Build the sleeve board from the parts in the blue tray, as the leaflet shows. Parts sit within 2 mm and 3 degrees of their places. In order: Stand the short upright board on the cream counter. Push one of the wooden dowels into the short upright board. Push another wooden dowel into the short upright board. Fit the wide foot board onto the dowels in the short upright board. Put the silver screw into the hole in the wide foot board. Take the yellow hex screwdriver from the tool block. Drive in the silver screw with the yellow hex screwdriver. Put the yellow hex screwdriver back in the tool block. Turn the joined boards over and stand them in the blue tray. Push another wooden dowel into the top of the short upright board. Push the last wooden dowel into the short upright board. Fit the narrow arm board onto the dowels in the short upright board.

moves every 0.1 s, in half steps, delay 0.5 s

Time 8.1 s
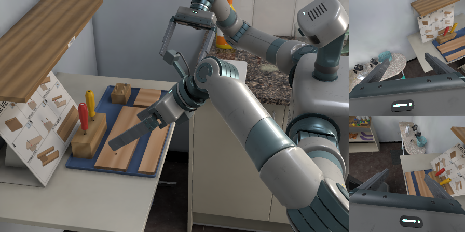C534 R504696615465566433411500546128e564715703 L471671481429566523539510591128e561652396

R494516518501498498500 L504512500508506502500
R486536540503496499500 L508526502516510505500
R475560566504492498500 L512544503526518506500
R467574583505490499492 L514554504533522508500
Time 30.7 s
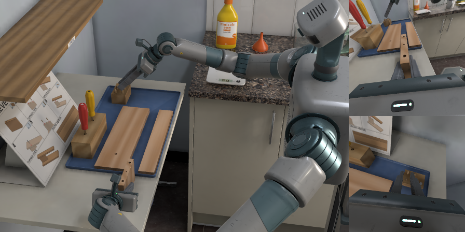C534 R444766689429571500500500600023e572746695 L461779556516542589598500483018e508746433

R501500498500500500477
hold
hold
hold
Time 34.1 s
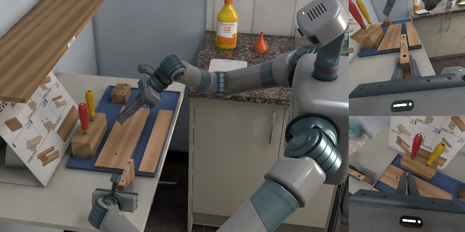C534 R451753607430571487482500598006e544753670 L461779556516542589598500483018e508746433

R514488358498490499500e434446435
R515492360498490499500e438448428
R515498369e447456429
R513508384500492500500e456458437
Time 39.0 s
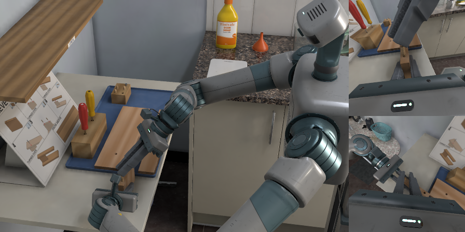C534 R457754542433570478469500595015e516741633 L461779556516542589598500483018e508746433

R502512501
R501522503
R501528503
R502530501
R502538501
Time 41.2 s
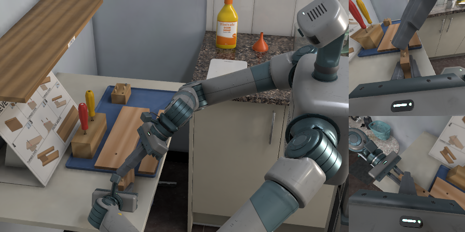C534 R456757546432570478469500595000e518743637 L461779555516542589599500483018e508745433

R494496640500508500500
R494498640500508500507e567484600
R491498641500510500500
R492498639500510500503
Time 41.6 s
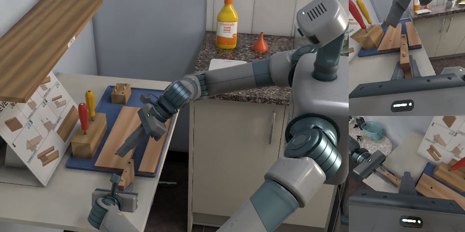C534 R455752565431570481473500596007e522741651 L461779555516542589598500483018e508745433

R494498640500508500500
R494498640500508500500
R494498640500508500500
R492500639500508500500
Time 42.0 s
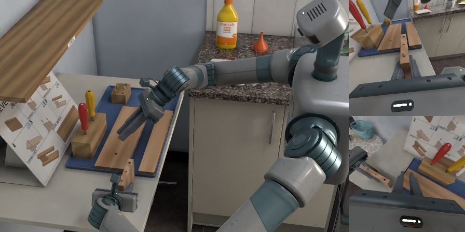C534 R453752588431570484477500597019e533739668 L461779555516542589598500483018e508745433

R492498639502510501500
R492500639502510501500e569472557
R494502640500508500500e567472551
R494502640500508500500
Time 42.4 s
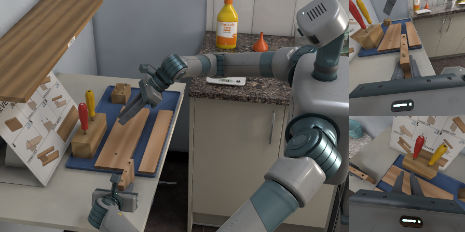C534 R452751611430570487482501598022e545736683 L461779555516542589598500483018e508745433

R493508638500508500500
R493512638502510501500
R494516636502510501500
R494518636500508500500
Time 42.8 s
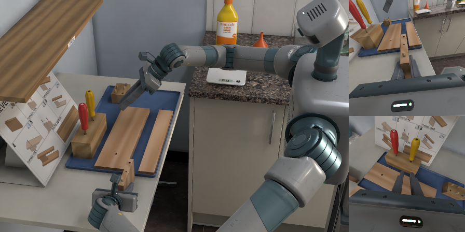C534 R450752633430570491487500599022e557733693 L461779555516542589598500483018e508745433

R492520635500508500500
R493524633500508500500
R494528620502508501500
R495532606502508501500
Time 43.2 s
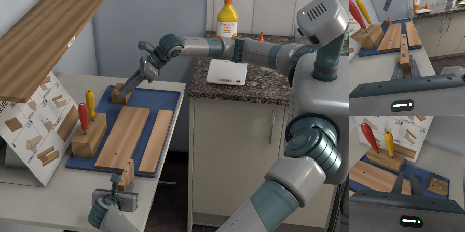C534 R448753656430571494492500600022e567729700 L461779555516542589598500483018e508745433

R498532582
R497530561
R500520535
R500510516500502500500
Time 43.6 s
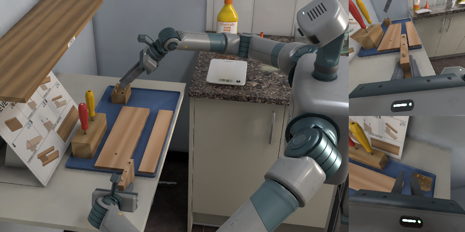C534 R447757679429571497496501600022e574728704 L461779555516543589598500483018e508745433

hold
hold
hold
hold
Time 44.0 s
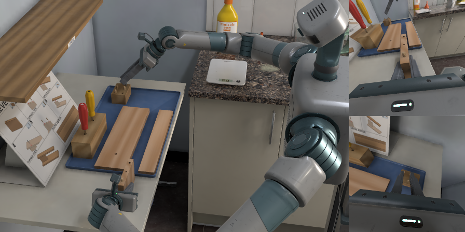C534 R446762694429571499499500600022e577728705 L461779555516543589598500483018e508745433

hold
R501498494
hold
hold
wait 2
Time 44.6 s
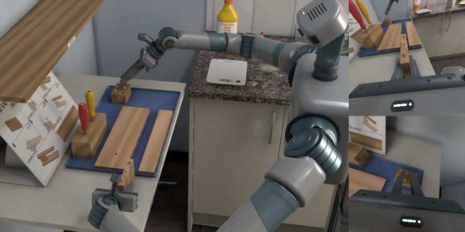C534 R446763696429571500500501600022e577728705 L461779555516543589598500483018e508745433

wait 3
R501506498
R500514500
R500526500
R500532500
R501530498
R501526498502500501500
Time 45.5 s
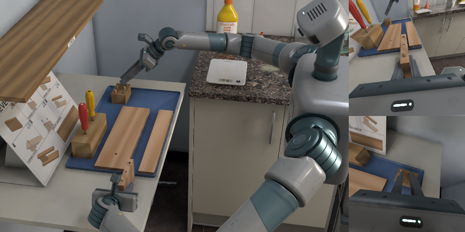C534 R446764696429571500500501600022e577729705 L461779555516543589598500483018e508745433

R501516498
hold
hold
R501498498500500500478
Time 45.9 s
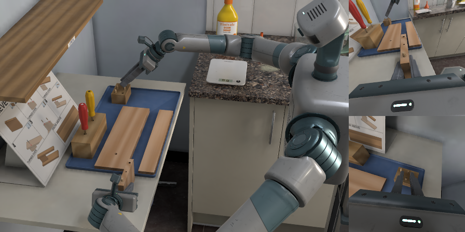C534 R445767696429571500500501600022e577730704 L461779555516543589598500483018e508745433

hold
hold
hold
hold
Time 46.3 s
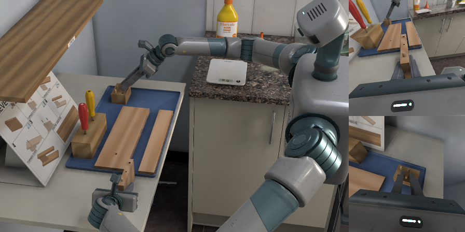C534 R445771696429570500500500600022e578731704 L461779555516543589598500483018e508745433

hold
R501480498
R500462496
R502442485e490474506
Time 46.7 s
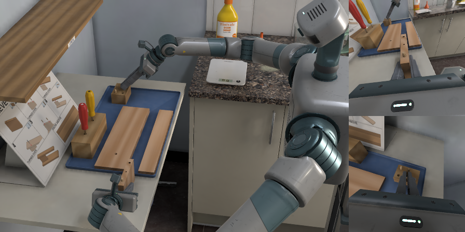C534 R445771696429570500500500600006e578731704 L461779555516543589598500483018e508745433

R506434466
R509436438500496500500
R512444409500494500500
R513452384500492500500
R515460369500492500500
R515470360498492499500
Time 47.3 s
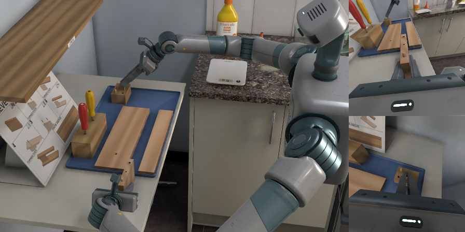C534 R445766696429570500500500600006e577730704 L461779555516543589598500483018e508745433

R515478356498492499500
R515488356500492500500
R516494354500490500500
R518498352500490500500
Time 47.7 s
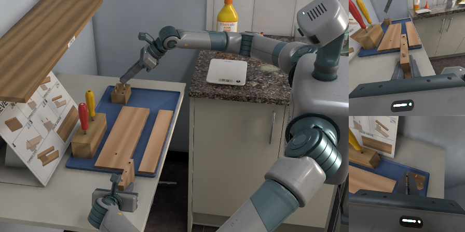C534 R447757683429570498498500600006e576727705 L461779555516543589598500483018e508746433

R518498352500490500500e437522458
R518498352500492500500e431522452
R516498354500492500500e427520447
R516498354498492499500
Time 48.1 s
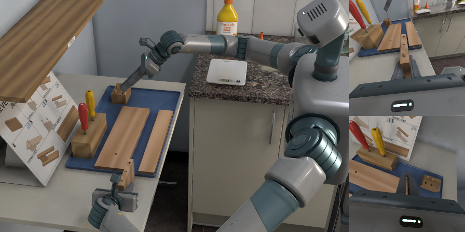C534 R449753660429570495493500600006e569729702 L461779555516542589598500483018e508746433

R516498354498490499500
R516498354498490499500
R516496354500492500500
R518492355500492500500
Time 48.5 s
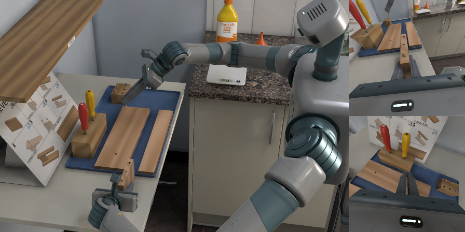C534 R452753636429570492488500599006e560733695 L461779555516542589598500483018e508745433

R517490357500492500500
R516488359500492500500
R517492361500492500500
R516498370499492502500e438506408
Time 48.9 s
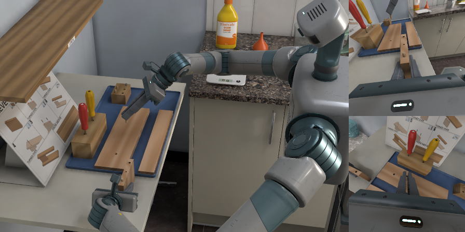C534 R455753612430570488483500599006e547737685 L461779555516542589598500483018e508745433

R514508385499492502500
R511516411
R510522436
R508518463498498499500
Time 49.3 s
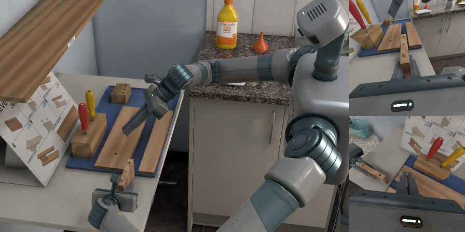C534 R457752589431571485479500598006e534740669 L461779555516542589598500483018e508746433

hold
hold
hold
R502500501
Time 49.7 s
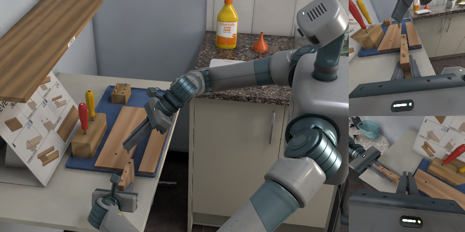C534 R459752569431570482475500597006e525741655 L461779555516542589598500483018e508746433

hold
hold
hold
R502500504
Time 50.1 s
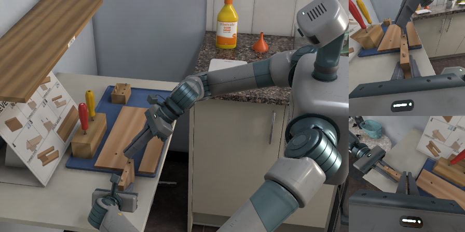C534 R460755564431570481474501597006e524743652 L461779555516542589598500483018e508746433

hold
hold
R501498503
hold
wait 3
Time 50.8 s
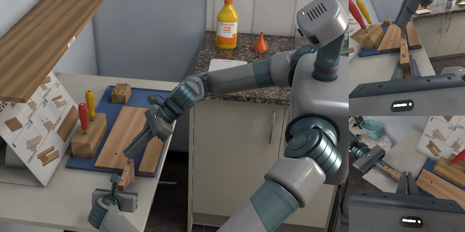C534 R460755564431570481474501597006e524743652 L461779555516542589598500483018e508746433

hold
R503502499
R503506499502500501500
R503510499
R503512499
R503512499499500502500
R502512501
R502510501
R502508501
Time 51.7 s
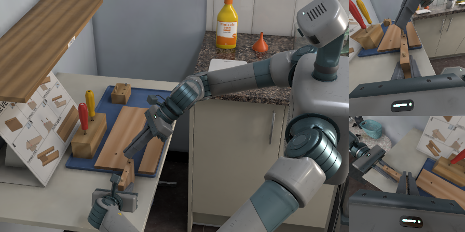C534 R460755564431570481474501597006e524743652 L461779555516542589598500483018e508746433

hold
hold
hold
hold
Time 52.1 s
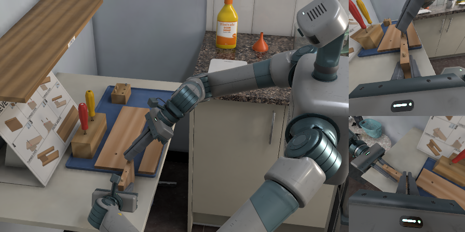C534 R460758564431570481474500597006e525745652 L461779555516542589599500483018e508745433

hold
R502502501500500500510
R502502501500500500509
hold
